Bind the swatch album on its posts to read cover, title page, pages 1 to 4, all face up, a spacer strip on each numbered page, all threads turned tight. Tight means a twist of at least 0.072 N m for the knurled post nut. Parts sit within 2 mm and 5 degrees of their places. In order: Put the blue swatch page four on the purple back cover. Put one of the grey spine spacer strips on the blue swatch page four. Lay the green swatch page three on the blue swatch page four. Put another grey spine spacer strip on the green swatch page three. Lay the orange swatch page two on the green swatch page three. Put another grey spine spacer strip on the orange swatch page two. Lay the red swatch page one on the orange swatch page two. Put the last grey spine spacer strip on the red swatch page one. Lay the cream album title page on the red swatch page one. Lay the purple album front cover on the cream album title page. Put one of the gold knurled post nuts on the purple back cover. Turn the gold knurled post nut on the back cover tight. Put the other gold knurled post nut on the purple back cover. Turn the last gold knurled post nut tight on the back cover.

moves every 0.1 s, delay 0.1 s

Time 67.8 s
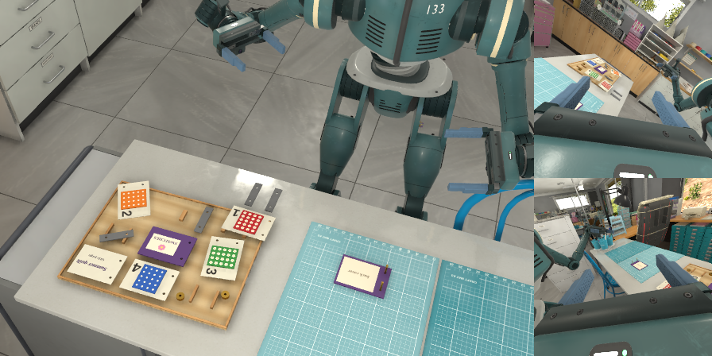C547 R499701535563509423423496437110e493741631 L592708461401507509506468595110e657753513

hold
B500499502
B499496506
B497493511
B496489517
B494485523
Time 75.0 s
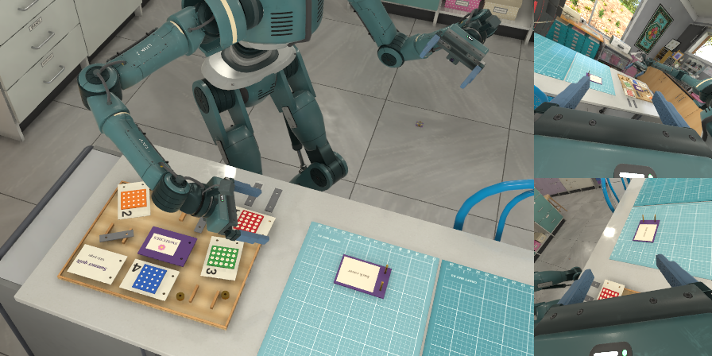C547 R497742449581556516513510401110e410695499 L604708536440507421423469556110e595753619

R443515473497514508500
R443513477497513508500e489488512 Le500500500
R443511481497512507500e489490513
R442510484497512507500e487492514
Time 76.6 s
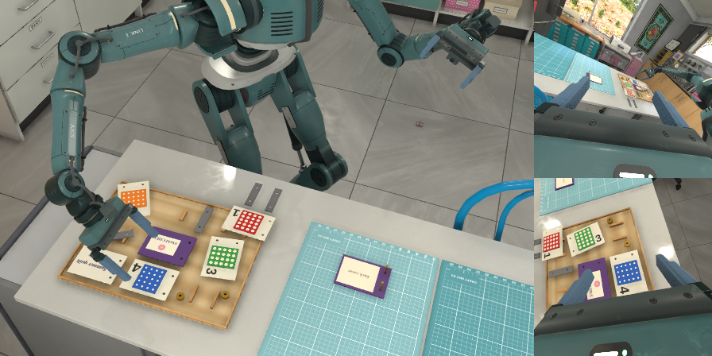C547 R436755432563574477466500406110e398684514 L604708536440507421423468556110e595753619

R500510500
R501518500
R501522500
R500521500
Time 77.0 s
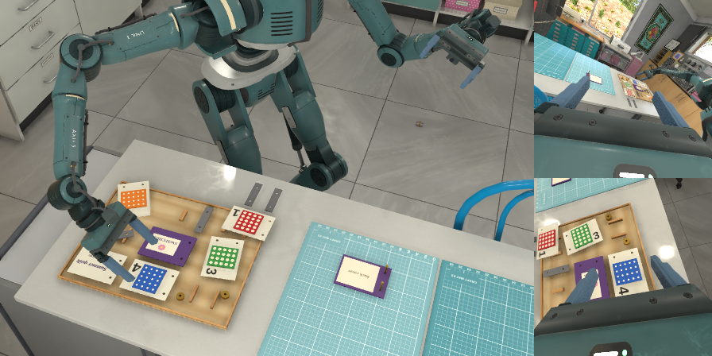C547 R436761432563574477466500406088e399685513 L604708536440507421423468556110e595753619

R500514499
R500508499
R500504500
hold
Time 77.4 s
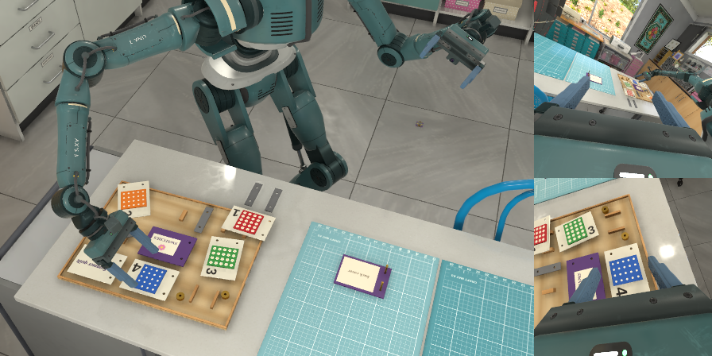C547 R436766432563574477466500406084e401687510 L604708536440507421423468556110e595753619

hold
hold
R504502499499500498503
R508503498499499497500
R514506495499498496500
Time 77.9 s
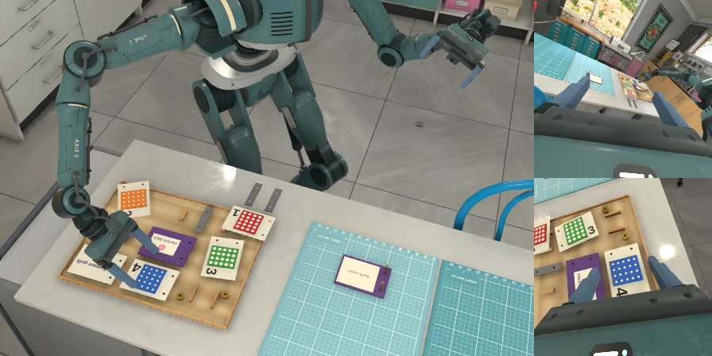C547 R436767432564574477466500406087e401687510 L604708536440507421423468556110e595753619

R518507494498497495500
R516507495498498495500
R511505497498499496500
R506502498
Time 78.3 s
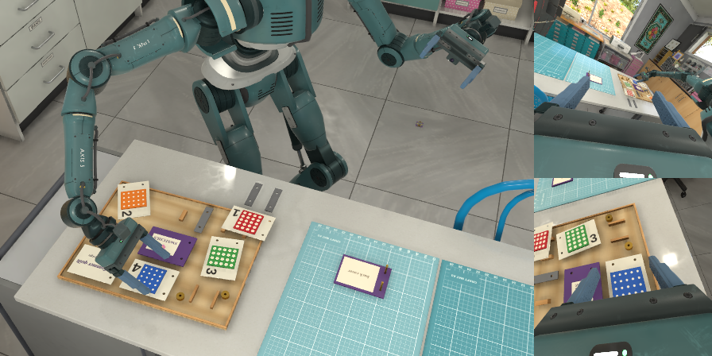C547 R443769430569569478469500405087e404690506 L604708536440507421423468556110e595753619

R503501499500499499500
hold
hold
hold
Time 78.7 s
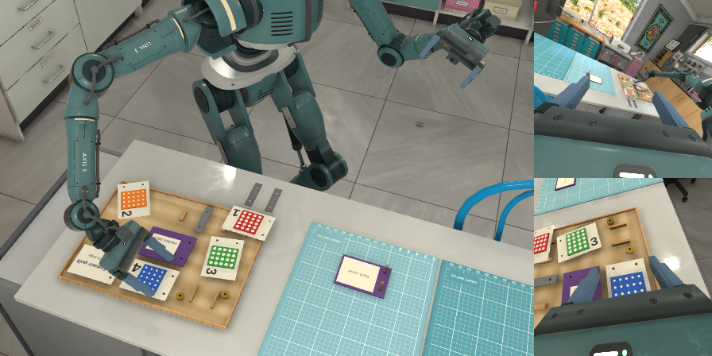C547 R445770430571567478470500405087e405691504 L604708536440507421423468556110e595753619

R502504499
R503508499
R503512499
R502512499
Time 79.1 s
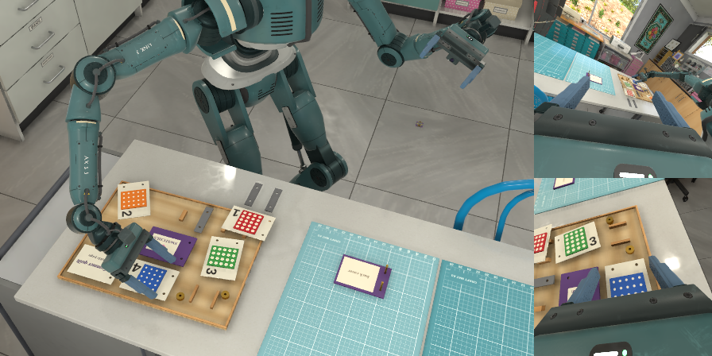C547 R446772429571567478470500405087e406692503 L604708536440507421423468556110e595753619

R502509499
R500505500
hold
hold
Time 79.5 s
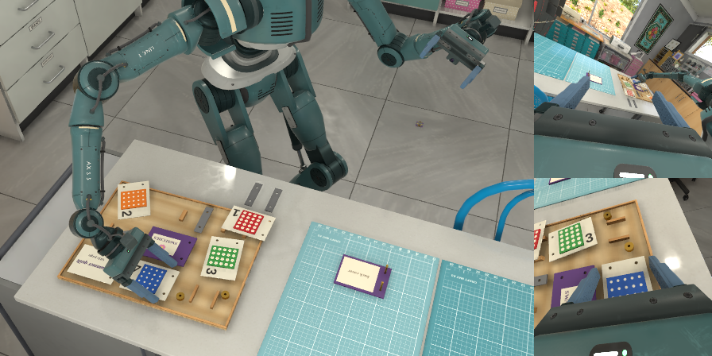C547 R446776429571567478470500405087e408693502 L604708536440507421423468556110e595753619

R501500500500500500485
hold
hold
hold
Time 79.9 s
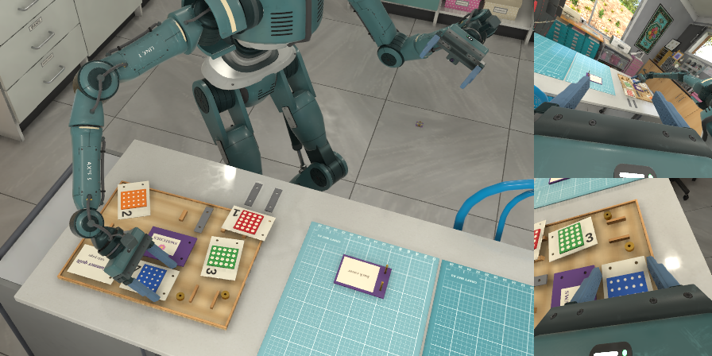C547 R446776429571567478470500405079e408693502 L604708536440507421423468556110e595753619

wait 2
R500494500
R501486500
R506476500
R515471501500501500500
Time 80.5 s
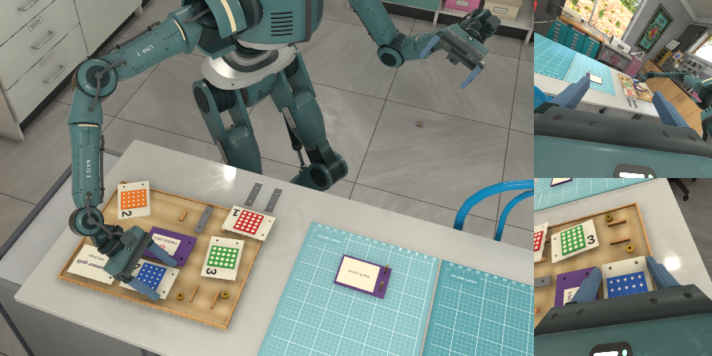C547 R446773429571567478470500405079e407692503 L604708536440507421423468556110e595753619

R532478501
R546490502500501499500
R554499502
R555500502500501500500
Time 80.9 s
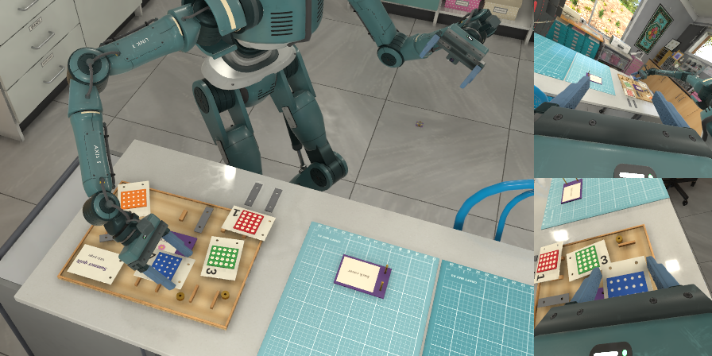C547 R459764430571567477469500405079e404689506 L604708536440507421423468556110e595753619

R554500503500502501500
R554500503
R553500502500501500500
R554500502500501500500
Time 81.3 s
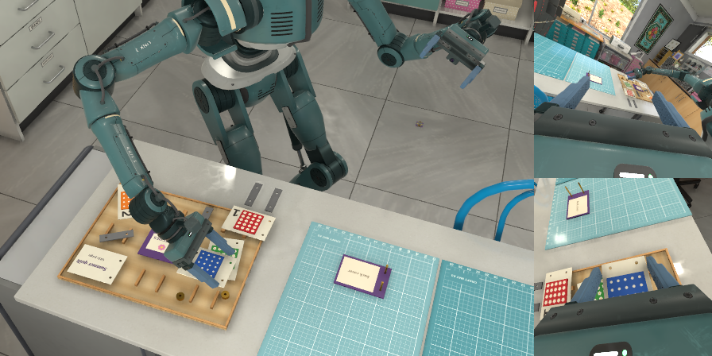C547 R482764431570567475467500406079e408692501 L604708536440507421423468556110e595753619

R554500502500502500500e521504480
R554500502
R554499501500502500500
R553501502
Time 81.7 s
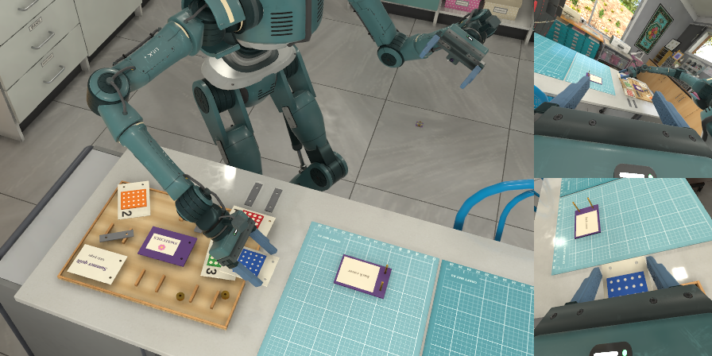C547 R505763432570567474466500406079e417694493 L604708536440507421423468556110e595753619

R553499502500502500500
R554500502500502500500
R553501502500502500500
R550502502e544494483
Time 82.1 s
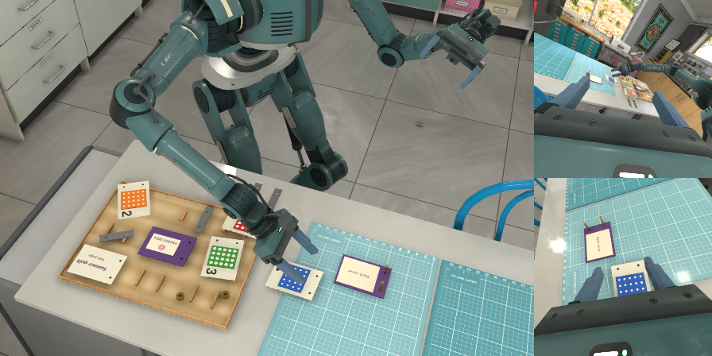C547 R528763434569567473464500407072e432694484 L604708536440507421423468556110e595753619

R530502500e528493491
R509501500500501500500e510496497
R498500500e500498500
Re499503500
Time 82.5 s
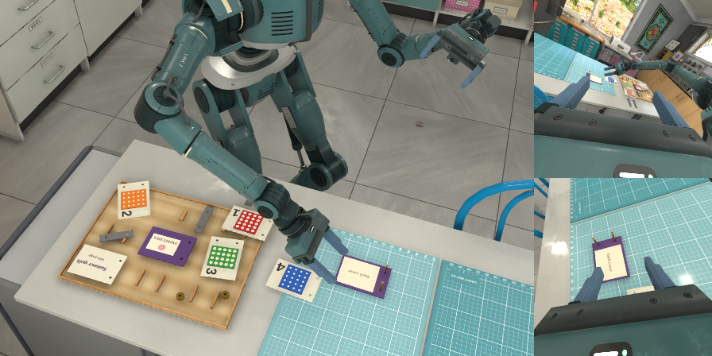C547 R542764434569567472463500407072e444691480 L604708536440507421423469556110e595752619

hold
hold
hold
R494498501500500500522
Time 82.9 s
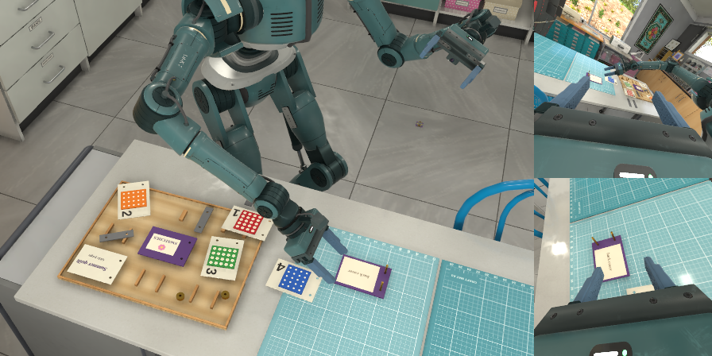C547 R541764435569567472462500407072e444692480 L604708536440507421423468556110e595753619

R486499502499500499500
R476507499498500496500
R470518497498499493500
R471521495498499493500
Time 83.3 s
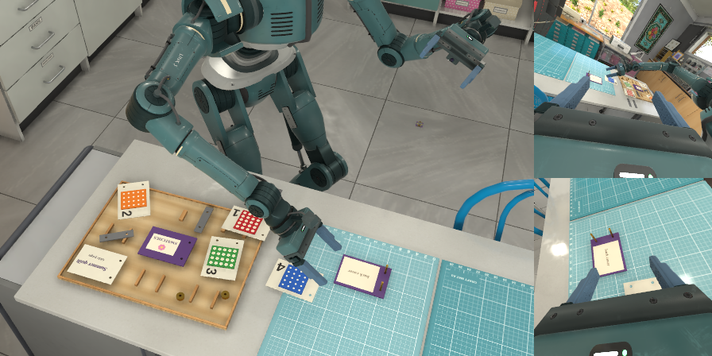C547 R536764435571565471462500407093e439693482 L604708536440507421423468556110e595753619

R476516494497500494500
R486509496
R494504498
R498501499
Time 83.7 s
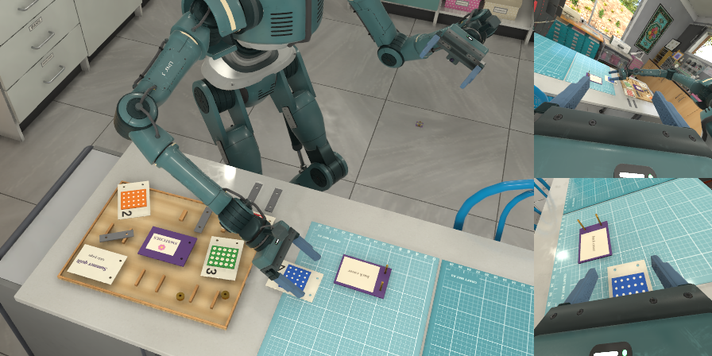C547 R526771432576558469462500407094e430704487 L604708536440507421423468556110e595753619

hold
hold
hold
R503503499500500499492
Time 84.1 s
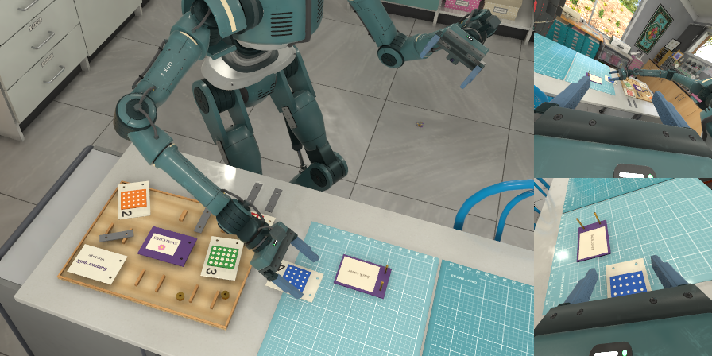C547 R525772432576558469462500407094e429705487 L604708536440507421423468556110e595753619

R505507498
R505511498500500500500
R504511499
R501509500
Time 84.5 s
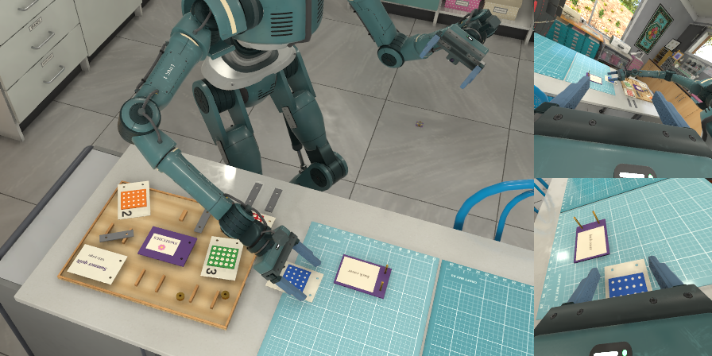C547 R527775431576557469462500407086e431707487 L604708536440507421423468556110e595753619

R500505500
hold
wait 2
R500500500500500500486
hold
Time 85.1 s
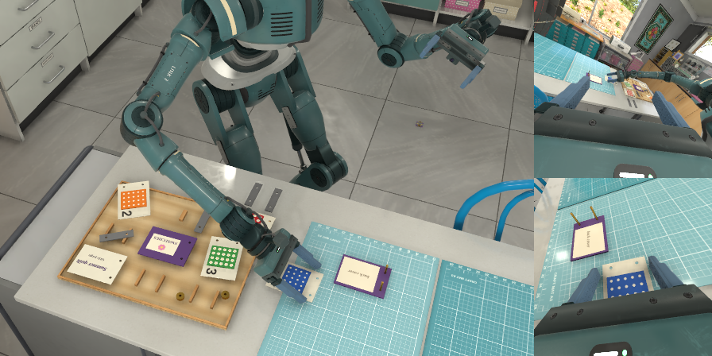C547 R527777431576557469462500407086e432709487 L604708536440507421423468556110e595753619

hold
hold
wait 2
R500494499500500500504
R501486499
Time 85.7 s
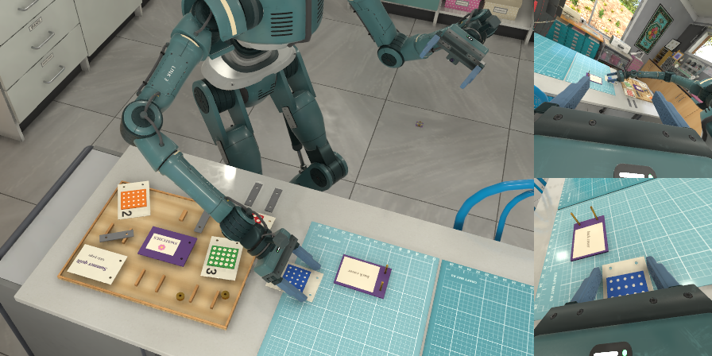C547 R527777431576557469462500407079e432709487 L604708536440507421423468556110e595753619

R502473500
R507465502
R522470505
R539483509500499500500
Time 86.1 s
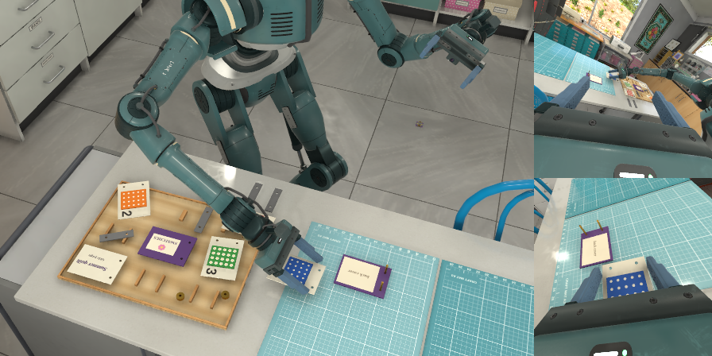C547 R529767432576557469462500407079e431702486 L604708536440507421423468556110e595753619

R548493511500498500500
R549499511500498500500e551473483 Le500500499
R541502509500498500500e553471487 Le500500499
R532502506e544477493
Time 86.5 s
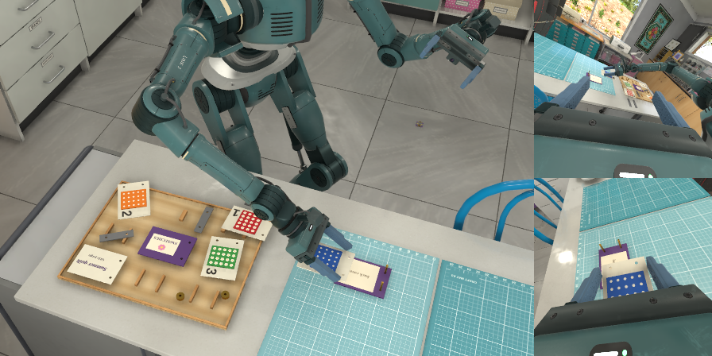C547 R549762437577557472466500406079e452689478 L604708536440507421423468556110e595753619

R520503504e528489497
R510503502500500500500e513498499
R504501501e503500500
hold
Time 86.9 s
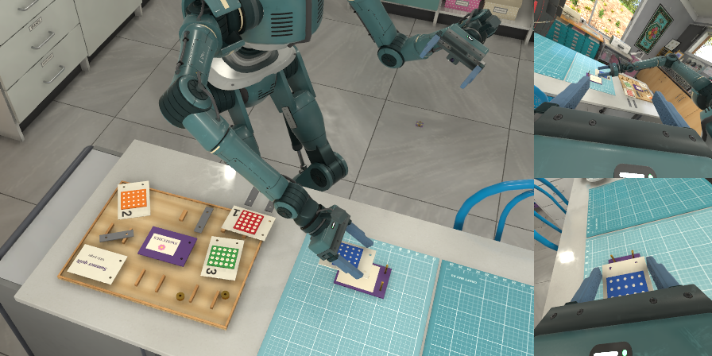C547 R556763438577557472466500406079e459686478 L604708536440507421423468556110e595753618

R501500500
hold
hold
hold
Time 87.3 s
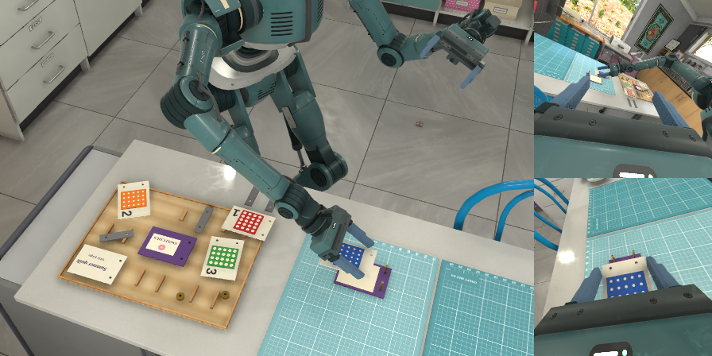C547 R557764438577557472466500406079e460686478 L604708536440507421423468556110e595753619

R503501499
R507502497
R512504496500500501500
R516505494
R516505494501500501500
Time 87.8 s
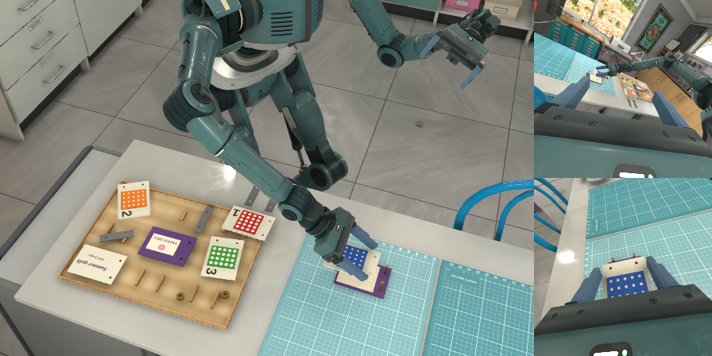C547 R560764437577557472466500406079e462688477 L604708536440507421423468556110e595753619

R513505494
R508503496
R505502498
R502502499
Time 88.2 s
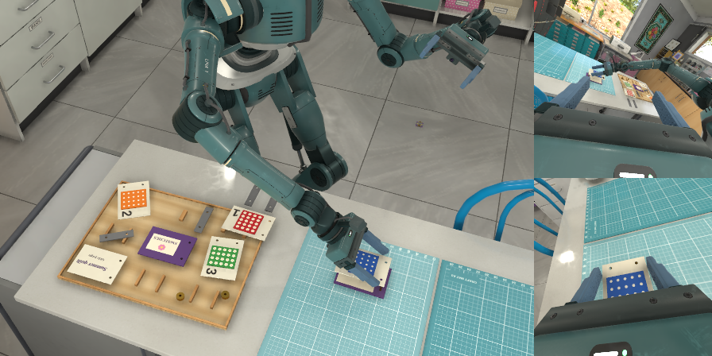C547 R566766435577558473466500406079e465696478 L604708536440507421423468556110e595753619

R500505500
R500506500
R500506500
R500506500
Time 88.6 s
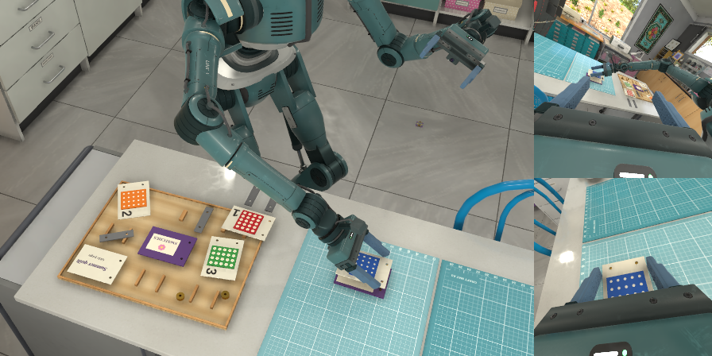C547 R566768435577558473466500406079e465698478 L604708536440507421423468556110e595753619

R500504500
R500502500
hold
hold
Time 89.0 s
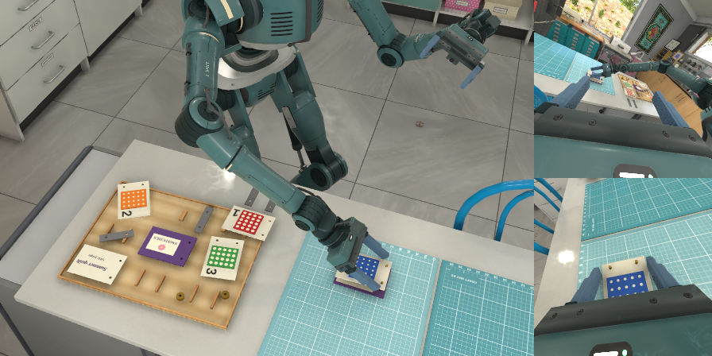C547 R566770435577558473466500406079e465700478 L604708536440507421423468556110e595753619

hold
R500504500
R500509500
R500513500
R500512500
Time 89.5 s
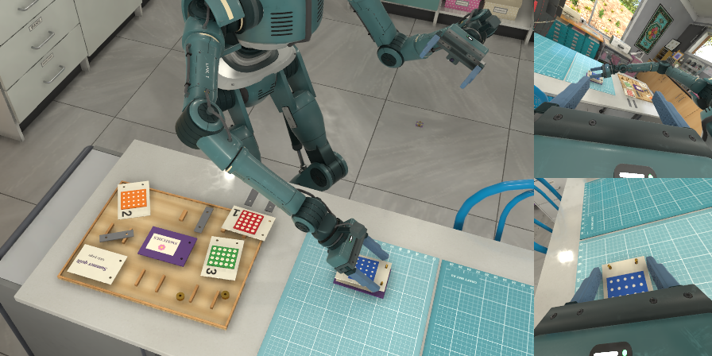C547 R566772435577558473466500406079e465702479 L604708536440507421423468556110e595753619

R499509500
R499505500500500500512
hold
R500501500
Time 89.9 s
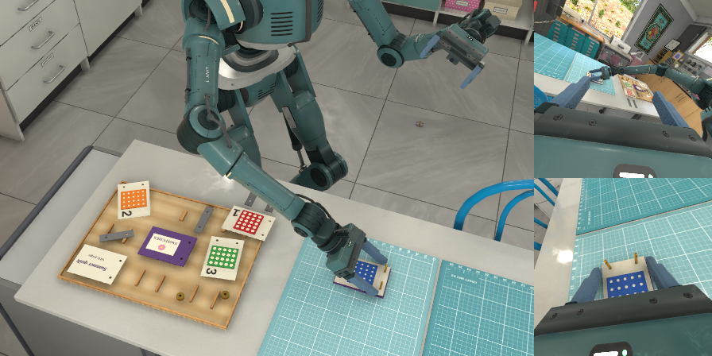C547 R566775435577558473466500406082e465706479 L604708536440507421423468556110e595753619

hold
hold
hold
R500494500
R499486500
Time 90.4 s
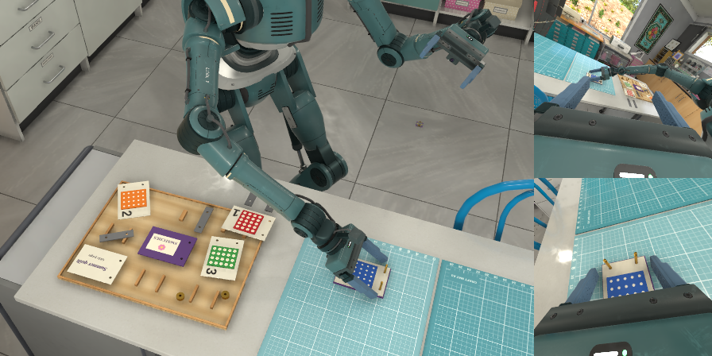C547 R566776435577558473466500406091e465706479 L604708536440507421423468556110e595753619

R498474501
R497466502
R497460501
R496460501
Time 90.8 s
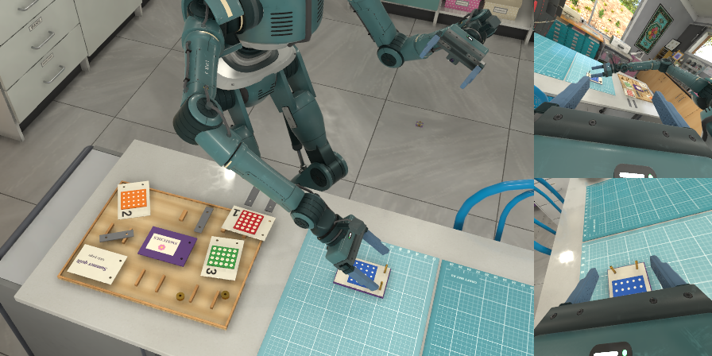C547 R565766436577558473466500406091e464695478 L604708536440507421423468556110e595753619

R496465501
R497474502
R499484502
R500492501
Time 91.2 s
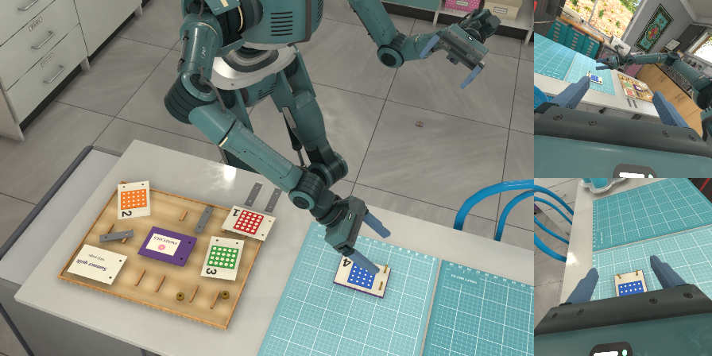C547 R563751436576558473466500406091e461681478 L604708536440507421423468556110e595753619

R500497500
hold
hold
hold
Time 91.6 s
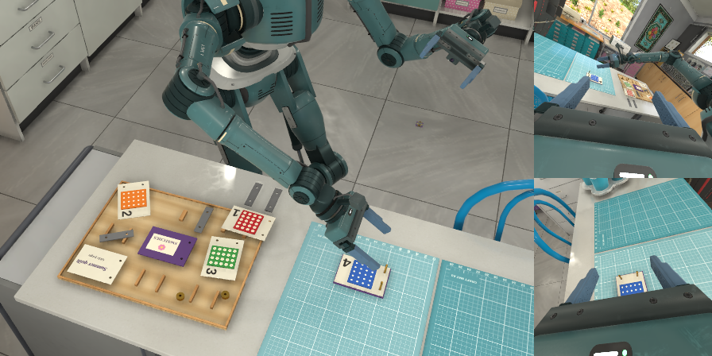C547 R563749436576559473466500406091e461680478 L604708536440507421423468556110e595753619

hold
R498501499500501500500
R494503498
R488505497502502500500
R481508496503503500500
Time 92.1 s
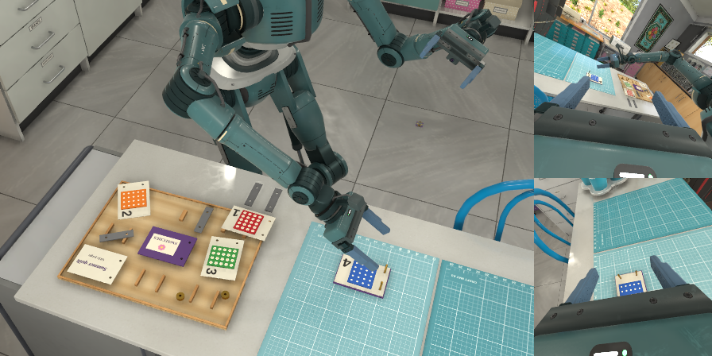C547 R562750436576559472465500406091e461680478 L604708536440507421423468556110e595753619

R474510495504504500500e480508501
R467513494504506500500e473509503
R461515494505507500500e470511504
R456515494506507500500e465512507
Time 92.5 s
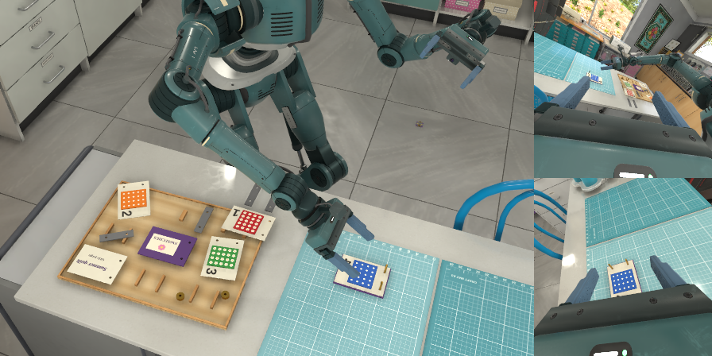C547 R552754434574560471460505409091e452683479 L604708536440507421423468556110e595753619

R449516495506508501500e461510510
R444517496506510501500e458511513
R440516498506511500500e457510517
R435516500506511500500e455509522
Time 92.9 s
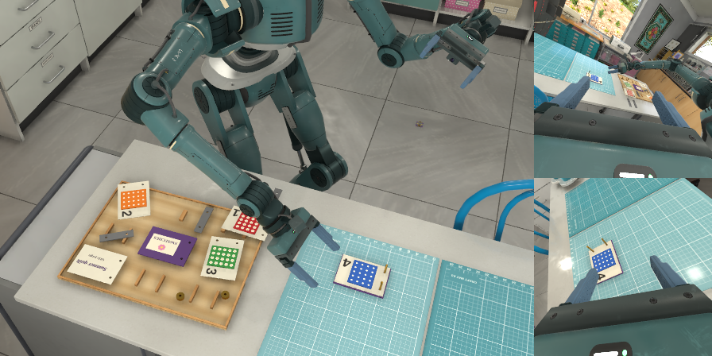C547 R531761431570563467449512415091e436688482 L604708536440507421423469556110e595753619

R431515503505511501500e454509527
R429513505505512502500e455507531
R429511508505513502500
R428508511504513502500
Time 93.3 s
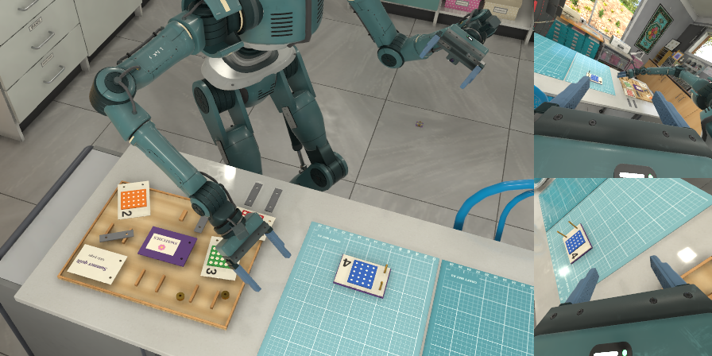C547 R502767432563567461435518426091e417691493 L604708536440507421423468556110e595753618

R426506515503513503500
R427502517502513503500e463497545
R429500519502513504500e469492545
R431497521502513505500
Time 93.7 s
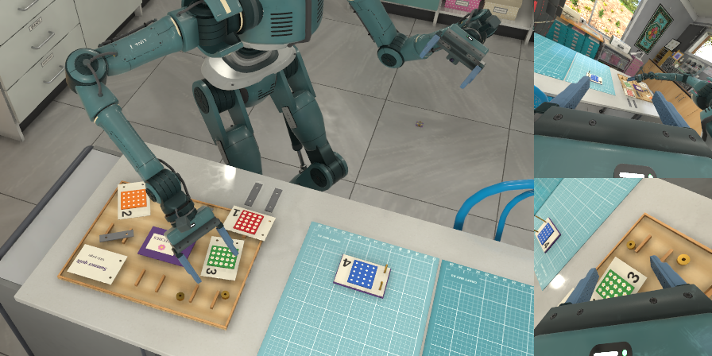C547 R471769437552571452421519441091e400691511 L604708536440507421423468556110e595753619

R436494522501512505500
R440492523500511505500
R444491523500510505500
R449489523500510506500
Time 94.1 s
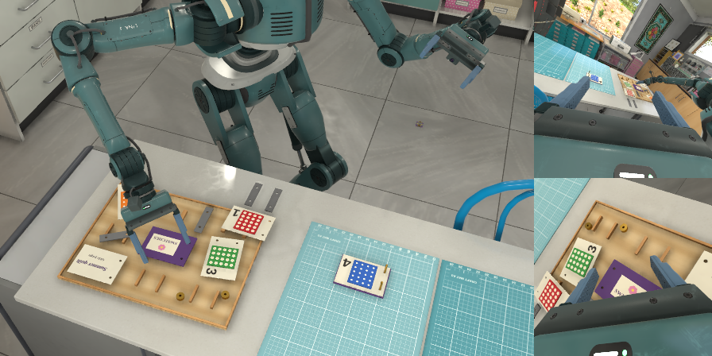C547 R440766447536575444410513458091e389685536 L604708536440507421423468556110e595753619

R455488522500509506500
R460488521500508505500
R466489519500507504500
R471490517500506504500
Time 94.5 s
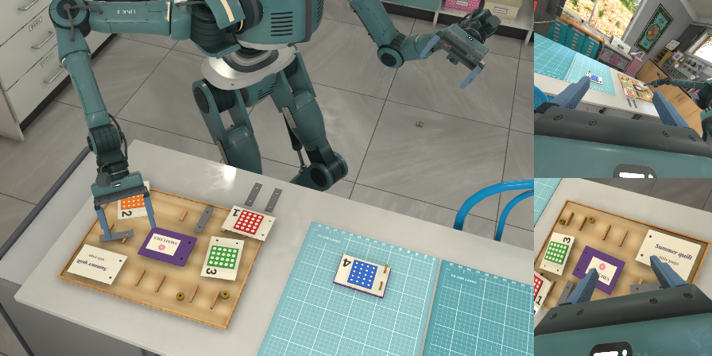C547 R422762456523577440405505470091e387679551 L604708536440507421423468556110e595753619

R479492513500505504500
R484494510499504503500
R489496507
R495498503500501501500
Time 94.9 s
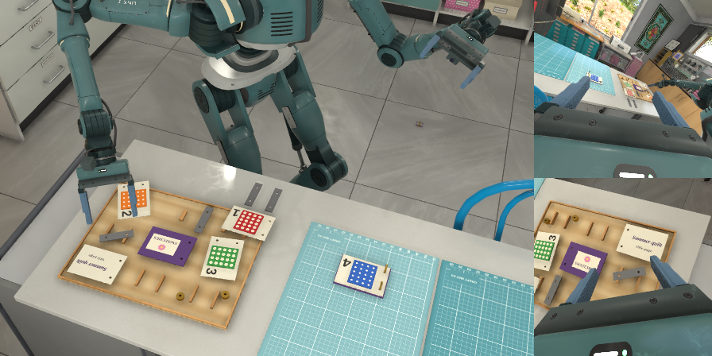C547 R413758461515577438403500477091e387676557 L604708536440507421423468556110e595753619

R499499500
hold
hold
R500505500500500500503
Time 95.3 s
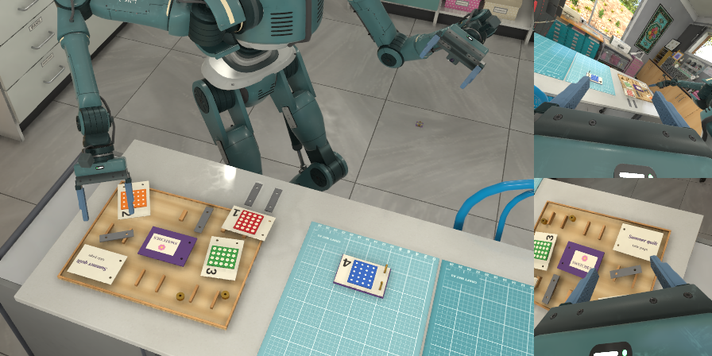C547 R412758462514578439403500477091e387676558 L604708536440507421423468556110e595753619

R500510500
R500518500
R500523501
R500521501
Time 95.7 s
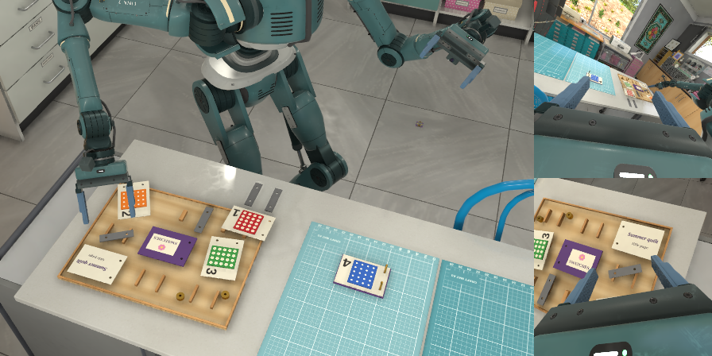C547 R412763462514578439403500477094e387680556 L604708536440507421423468556110e595753619

R499515501
R500508500
R500504500
hold
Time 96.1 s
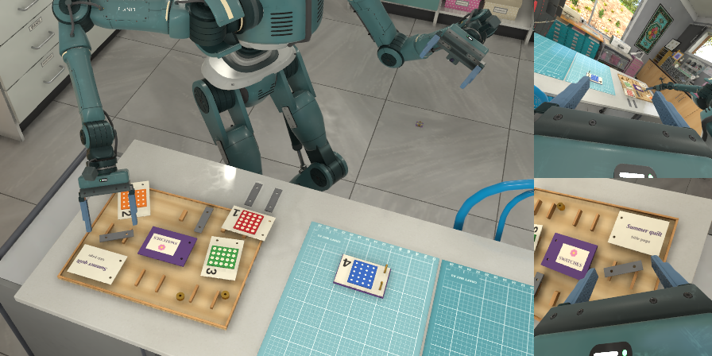C547 R412769462514577438403500477094e386683555 L604708536440507421423468556110e595753619

hold
hold
R502504498501500500492
R504508495
R504511495500499500500
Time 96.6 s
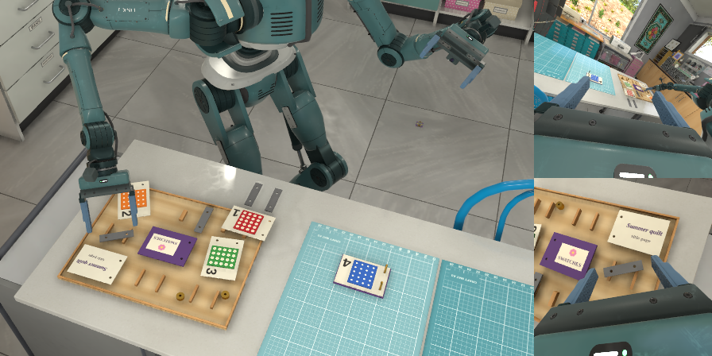C547 R412770462514578439403500477094e386684555 L604708536440507421423468556110e595753619

R503513497
R501510498
R500505499
R500502500
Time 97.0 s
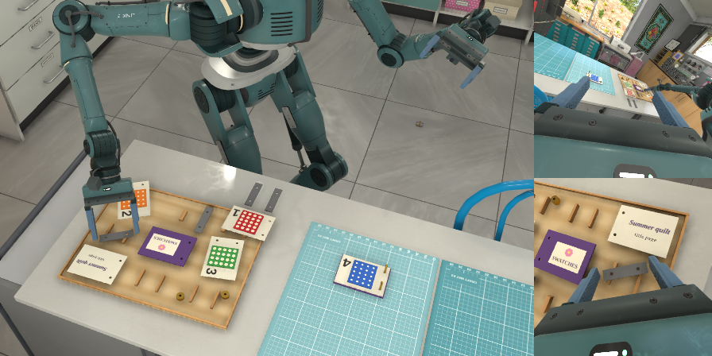C547 R414774460515578439403500476086e386688552 L604708536440507421423468556110e595753619

hold
hold
R500500500500500500486
hold
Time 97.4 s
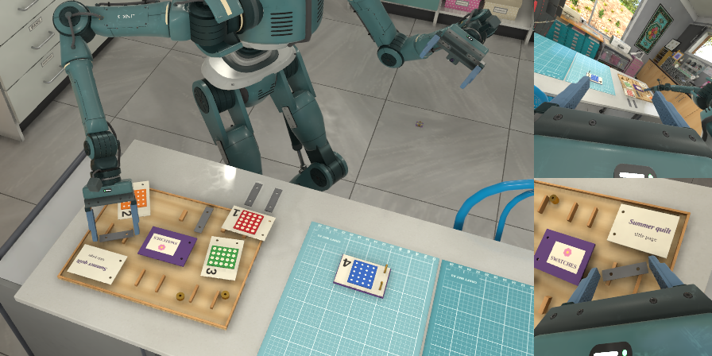C547 R414775460515578439403500476086e386689552 L604708536440507421423468556110e595753619

hold
hold
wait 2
R500494500
R502486500
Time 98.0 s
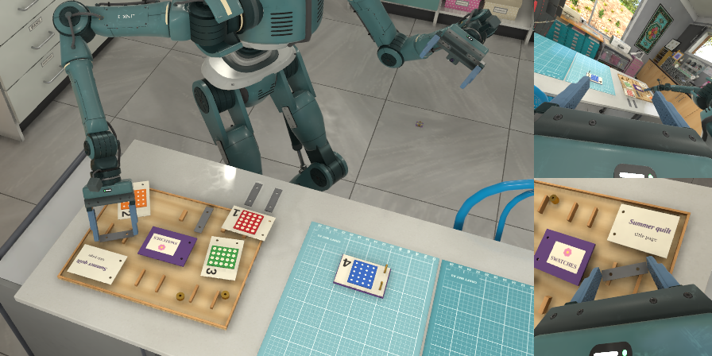C547 R414775460515578439403500476079e386689552 L604708536440507421423468556110e595753619

R510479499500498500500
R521476496500496500500
R536483492500494500500
R548494491500492500500
